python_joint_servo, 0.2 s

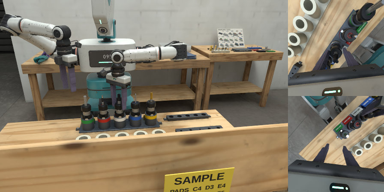R joints 147 45 -120 122 -51 84 112, 333 -188 240, 0 0 -100, 75 66 0, 59. L joints 104 24 -93 119 -77 86 -132, 333 51 130, 0 0 -100, -71 -70 0, 59. Torso joints 328. Base. Camera 1347 31 611, -91 14 -39, 14 99 1
right.servo_j([2.559, 0.791, -2.102, 2.124, -0.893, 1.460, 1.959])
right.gripper.move(0.059)
left.servo_j([1.820, 0.425, -1.625, 2.071, -1.350, 1.507, -2.303])
left.gripper.move(0.059)
torso.move(0.328)
base.move(0.000, 0.000, 0.000)

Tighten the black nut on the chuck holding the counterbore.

left.servo_j([1.842, 0.423, -1.644, 2.074, -1.337, 1.489, -1.876])
